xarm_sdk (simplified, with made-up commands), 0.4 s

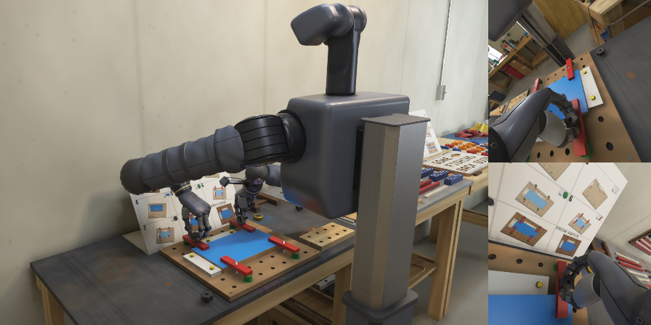R 472 -2 53, 0 1 -100, 95 -30 0, 25, tips 15 26 124, 24 66 125, 6 66 125, -10 43 56, -22 42 51. L 447 197 53, 0 0 -100, 93 38 0, 26, tips 13 -26 124, 24 -66 125, 6 -67 125, -10 -43 55, -22 -42 51. Base. Camera -647 763 628, 79 -55 -26, -57 -82 0
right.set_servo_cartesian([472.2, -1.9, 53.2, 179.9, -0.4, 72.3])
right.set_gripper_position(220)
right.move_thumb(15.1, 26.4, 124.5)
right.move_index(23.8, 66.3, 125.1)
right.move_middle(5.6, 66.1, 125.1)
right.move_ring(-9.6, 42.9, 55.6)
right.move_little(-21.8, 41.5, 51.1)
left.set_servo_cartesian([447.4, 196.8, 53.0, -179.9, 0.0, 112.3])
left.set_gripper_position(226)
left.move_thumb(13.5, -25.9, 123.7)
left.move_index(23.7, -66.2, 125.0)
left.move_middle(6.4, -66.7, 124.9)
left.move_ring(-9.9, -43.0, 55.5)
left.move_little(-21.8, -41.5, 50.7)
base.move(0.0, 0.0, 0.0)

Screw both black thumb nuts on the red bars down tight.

right.set_servo_cartesian([473.0, -2.1, 53.1, 180.0, -0.1, 78.3])
right.set_gripper_position(272)
right.move_thumb(14.7, 22.9, 124.5)
right.move_index(24.0, 69.7, 124.9)
right.move_middle(5.6, 69.8, 125.0)
right.move_ring(-9.8, 42.3, 55.9)
right.move_little(-21.0, 40.7, 51.8)
left.set_servo_cartesian([447.6, 196.9, 52.9, -179.8, 0.0, 119.1])
left.set_gripper_position(272)
left.move_thumb(14.3, -22.6, 124.0)
left.move_index(23.7, -69.5, 125.2)
left.move_middle(5.5, -69.6, 125.1)
left.move_ring(-9.9, -42.0, 55.6)
left.move_little(-21.4, -41.5, 50.7)
base.move(0.2, 0.0, 0.0)
